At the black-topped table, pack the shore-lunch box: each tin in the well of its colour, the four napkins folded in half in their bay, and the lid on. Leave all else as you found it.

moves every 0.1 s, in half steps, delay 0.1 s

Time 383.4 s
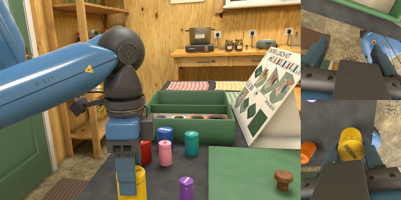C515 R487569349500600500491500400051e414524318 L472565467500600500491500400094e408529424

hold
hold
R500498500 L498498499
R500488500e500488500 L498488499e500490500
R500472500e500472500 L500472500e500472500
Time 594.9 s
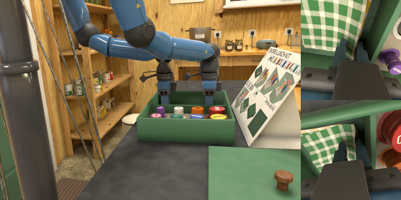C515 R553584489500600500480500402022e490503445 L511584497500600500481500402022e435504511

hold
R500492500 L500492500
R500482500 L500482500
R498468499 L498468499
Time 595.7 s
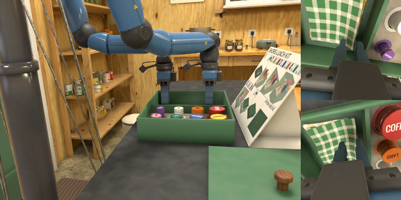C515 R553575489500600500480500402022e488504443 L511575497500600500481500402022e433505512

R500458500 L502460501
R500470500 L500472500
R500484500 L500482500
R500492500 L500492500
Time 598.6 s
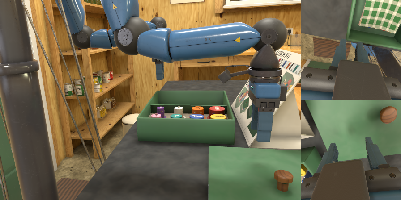C515 R563567389500600501480501402060e488505417 L507557533500600500481500402022e428506521

R508506421498502499500 L495490542500502500500
R505512437 L495488549
R504522455 L493488548
R502536473 L495488542
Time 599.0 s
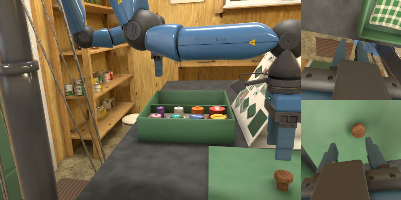C515 R564569371500600500480500402060e494502409 L506554543500600500480500402022e429506523

R502556488 L497492529
R501568496 L500496515
R500556500 L500498506
R500538500 L499498502
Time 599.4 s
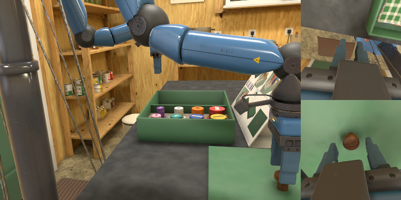C515 R565581367500600500480500402060e498500406 L505553550500600500480500402022e430505525

R500518500
hold
hold
hold
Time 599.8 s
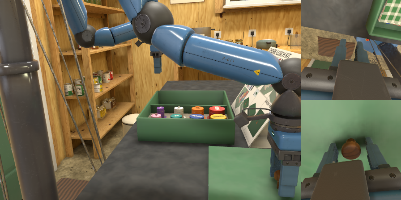C515 R565586367500600500480500402060e500499405 L505552550500600500480500402022e430505525

R503500499500500500460
R507500498500500500460 L500500500
R504498499500500500460
hold
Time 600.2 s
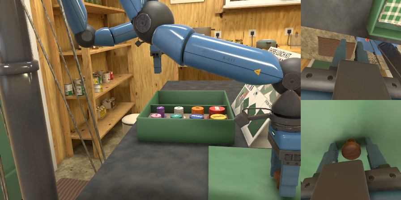C515 R565586367500600500480500402060e501498405 L505553550500600500480500402022e430505525

R500500500500500500460
R500500500500500500490
R500500500500500500490
R500500500500500500490
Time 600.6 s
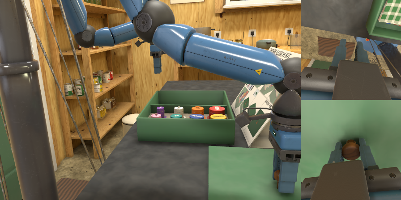C515 R566586367500600500480500402036e501498404 L505553550500600500480500402022e430505525

hold
hold
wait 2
R500494500
R500486500
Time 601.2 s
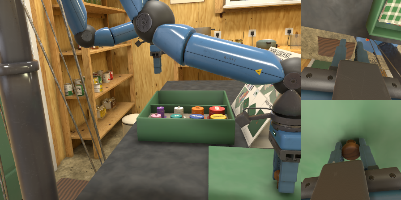C515 R566586367500600500480500402035e501498404 L505553550500600500480500402022e430505525

R500470500
R498458499
R498446499
R498440499
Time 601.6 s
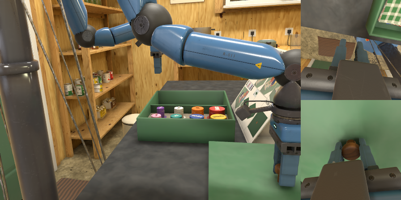C515 R565581367500600500480500402035e499500406 L505553550500600500480500402022e430505525

R498440499
R499444497
R499444497
R498448499
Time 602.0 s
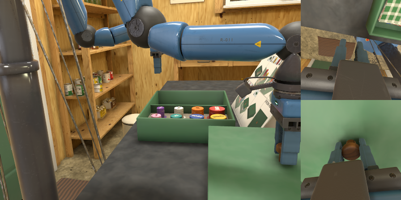C515 R565568367500600500480500402035e496501407 L505553550500600500480500402022e430505525

R498462499
R498476499
R500486500
hold
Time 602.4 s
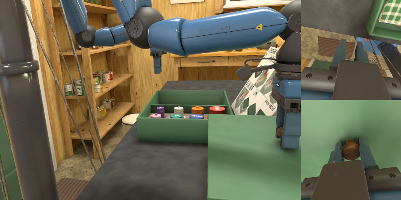C515 R565560366500600500480500402035e496501407 L505553550500600500480500402022e430505525

hold
hold
R489496501
R476494503
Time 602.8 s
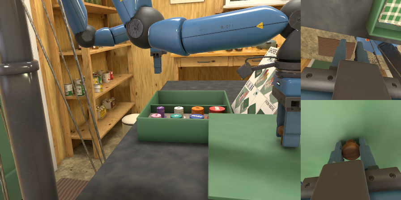C515 R565560366500600500480500402035e496501407 L505553550500600500480500402022e430505525

R458492506
R443488509
R427488511
R417488512
